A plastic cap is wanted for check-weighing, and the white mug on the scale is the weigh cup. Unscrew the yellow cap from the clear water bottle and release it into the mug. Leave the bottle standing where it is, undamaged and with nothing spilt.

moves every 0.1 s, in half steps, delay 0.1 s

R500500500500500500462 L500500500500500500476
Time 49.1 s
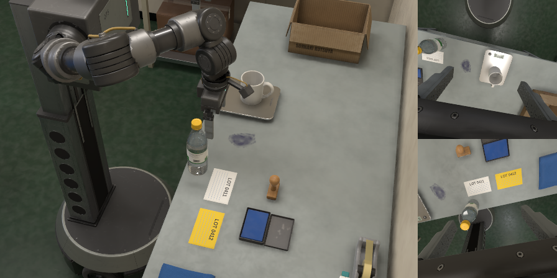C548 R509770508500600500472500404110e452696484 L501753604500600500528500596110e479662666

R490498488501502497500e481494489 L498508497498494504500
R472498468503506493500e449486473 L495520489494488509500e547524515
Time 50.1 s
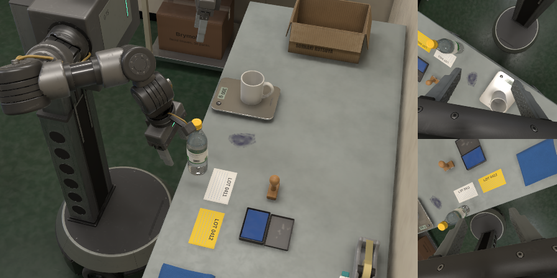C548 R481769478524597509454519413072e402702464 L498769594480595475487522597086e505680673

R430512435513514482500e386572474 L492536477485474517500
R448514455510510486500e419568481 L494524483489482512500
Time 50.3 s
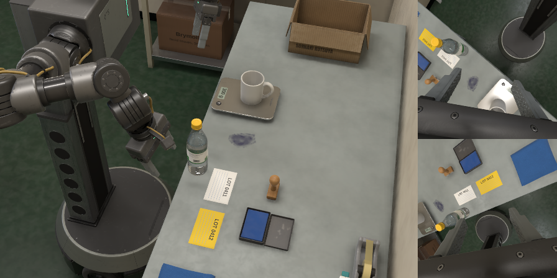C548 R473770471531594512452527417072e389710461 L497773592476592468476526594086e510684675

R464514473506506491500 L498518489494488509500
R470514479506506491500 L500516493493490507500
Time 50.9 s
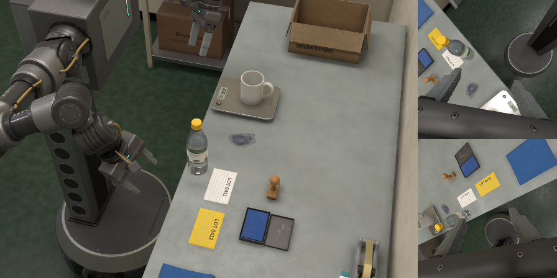C548 R464775465542589517451538422072e377733457 L496778589474588460464530588086e515691676

R488522510506500494500e463508509 L497512495494492506500
R489522512506500494500e458492515 L500512496494492506500
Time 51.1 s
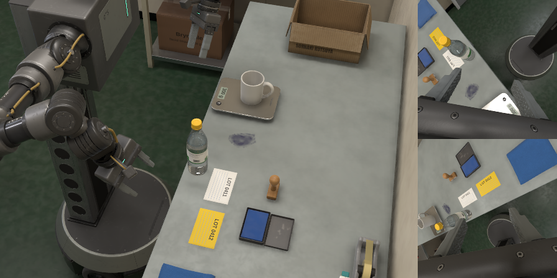C548 R463777466544588519452541423072e374734457 L496779588473587458461530587086e516692677

R490524514507500493500e454488517 L500512496494492506500
R489524512507500493500e457484518 L498512494496492505500
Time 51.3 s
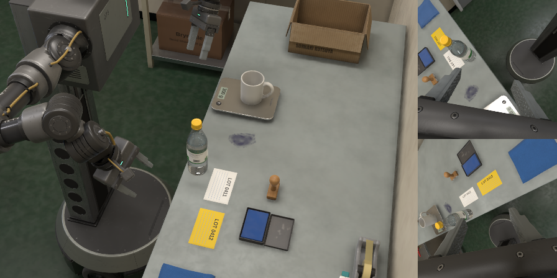C548 R462780468546586521453544423072e370733459 L496780587473585455458531585086e517694677

R488526510509498492500 L497512492494490506500
R497540535510494494500 L497520485492484510500
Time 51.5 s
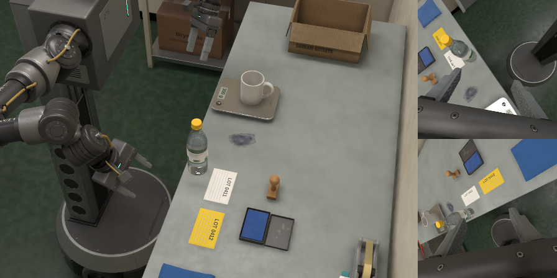C548 R461782469548584523454547424072e366731461 L495781587473584453455532583086e519696677

R508556568512488492500 L496532479486476516500
R525560595511480495500 L497542476483472518500
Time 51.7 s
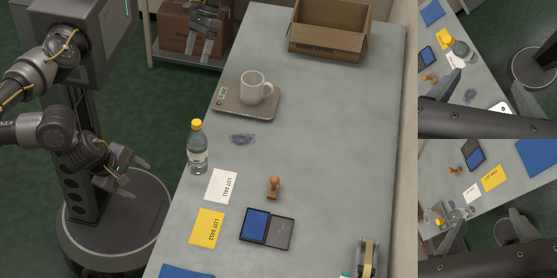C548 R461788474549582528458551425072e365732461 L495784584472581448447532578086e521700678

R536554605509476499500 L498544475481470519500
R543544608505472504500 L500542474483470518500
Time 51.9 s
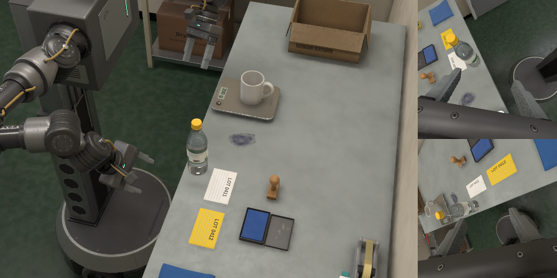C548 R464792482548581533463553424072e366733461 L494788583473577442440533572086e523704678

R545534607503470508500 L498542475484470520500
R547520603499466513500 L497540473484470520500
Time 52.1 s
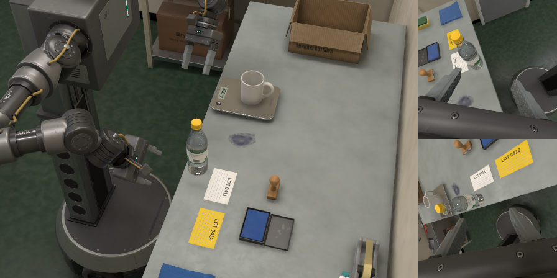C548 R470797495542582540471554421072e380743455 L494793579475570434428532562086e528715679

R546508598494464516500e684592479 L495542474482470521500e525580503
R545496585489466516500e683550497 L499540477483472518500
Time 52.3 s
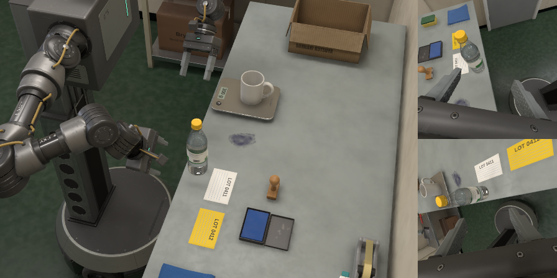C548 R474798505533584544478552417072e397754452 L493797576477565428420530552086e531722679

R542488573484468515500e665490509 L499538479483472518500
R538482566482470516500e644446521 L499536479482472516500
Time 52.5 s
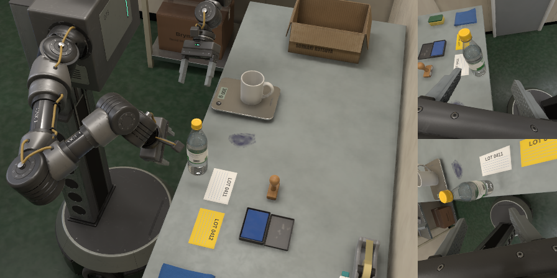C548 R479797512523587543485547413072e413754452 L494801574480560422414527543086e533730679

R533476562479470516500e635414530 L496538479483472518500
R532472558475470513500e631404545 L498540478483472518500
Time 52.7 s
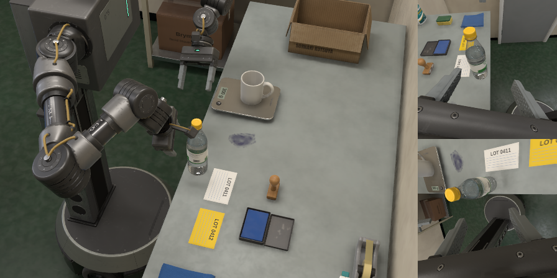C548 R482795518514591539492540409072e427746455 L493805572484554417408524533086e534740679

R532470553472472511500e621398555 L499540477483470518500
R533478555470474509500e615400569 L499542477481470519500
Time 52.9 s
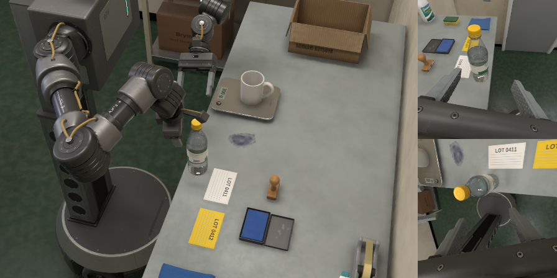C548 R486792524506595531500531405072e440736460 L493808569490548413404519522086e534751679

R531492556468474506500e606404580 L500542478481470519500
R531506559469474503500e600414590 L499542479483470518500
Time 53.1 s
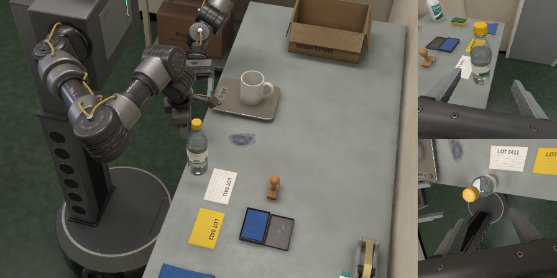C548 R489791529501598521508521403072e451727467 L493813567495542410402513511086e533763679

R529516557469476501500e592426595 L499538479483470518500
R525520550475480497500e574438590 L500534481485474517500
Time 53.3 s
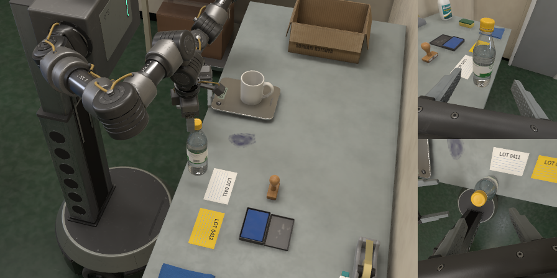C548 R491792533499599513514513402072e456723471 L493816566500539408400509503086e532769679

R519518540479486497500e554450577 L500528486487480513500
R512510526487492499500e532464553 L499518491493486507500
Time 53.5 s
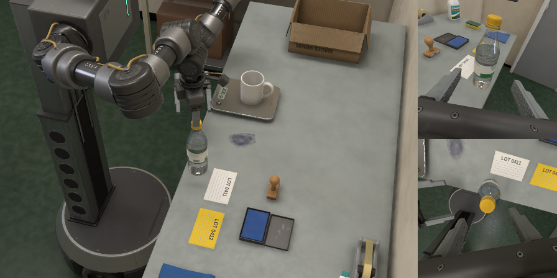C548 R495795539500600502522502402072e466714484 L493820564507534406400502493086e528784680

R505504511494496499500 L498508494
R501500502 L500500496498498501500
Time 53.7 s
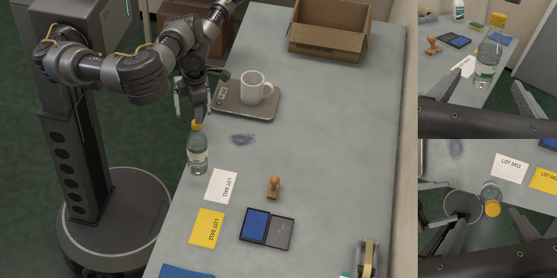C548 R495795541500600500523500403072e468712488 L493821563510533406401500490086e526787679

hold
L499500498
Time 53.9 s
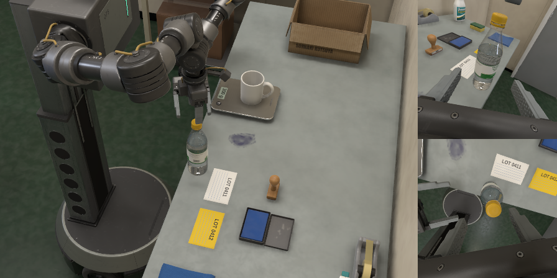C548 R495795541500600500523500403072e468712488 L493821563510533406401500490086e526787679

R500502500 L499502498
R501512494e496496498 L503506482
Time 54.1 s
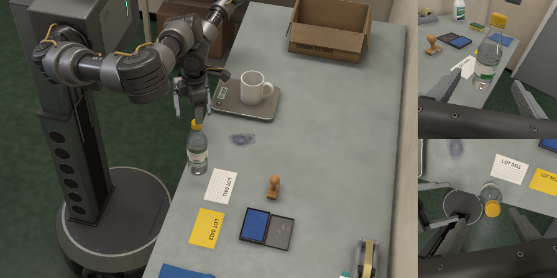C548 R495795540500600500523500403072e468712488 L493821563510533406401500490086e526788679

R503524486e494494499 L505514456
R504534483e496494500 L508520431
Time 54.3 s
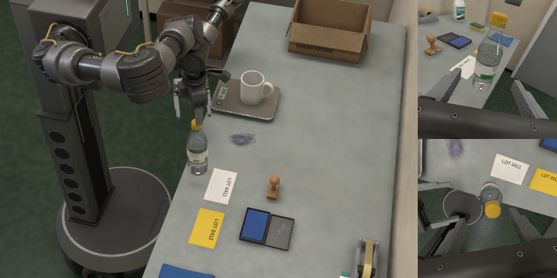C548 R496797540500600500523500403072e468711488 L494822559510532406401500490086e526788676

R502538485e500500500 L508526416
R501532490e504502502 L511530410
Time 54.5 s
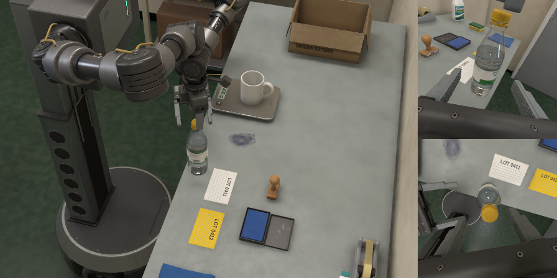C548 R496800538500600500523500403072e468711488 L494824553509532406400500490086e526789672

R499522498 L512530411
R499512503 L511528421
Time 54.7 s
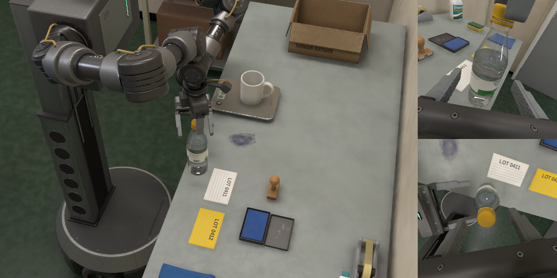C548 R496803537500600500523500403072e468711488 L495827544509532406400500490086e525790664

L507522436
R500500500 L505516452
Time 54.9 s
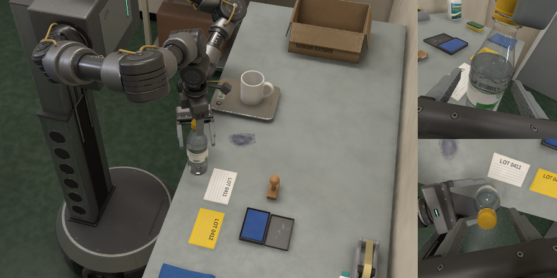C548 R496804538500600500523500403072e469712488 L496830535509532406400500490086e523791654

L503512467
L501506483
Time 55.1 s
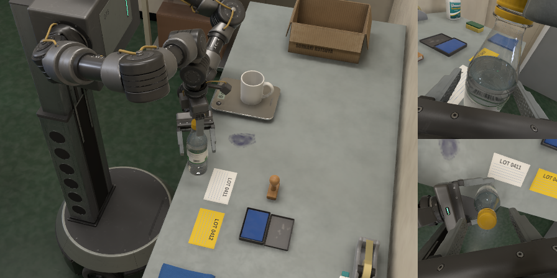C548 R496804537500600500523500403072e469712488 L496831532509532406400500490086e522792652

L501502494
hold
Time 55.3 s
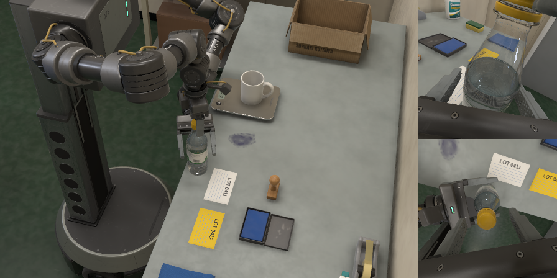C548 R496804537500600500523500403072e469712488 L496832530509532406401500490086e521792650

hold
hold
